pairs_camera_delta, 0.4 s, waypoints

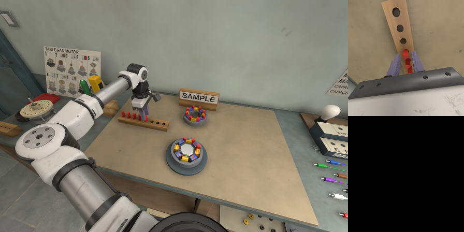R -144 -4 709, 0 73 68, -25 66 -71, 30. Base. Head 14 43. Camera 552, 0 -74 -68

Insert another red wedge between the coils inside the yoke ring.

position x=+0 y=+2 z=+1 rotation rx=+0.6 ry=+0.0 rz=+0.0 grip=-29 | base forward=+0 left=+0 turn_left=+0.0 | head pan=-0.1 tilt=+0.0
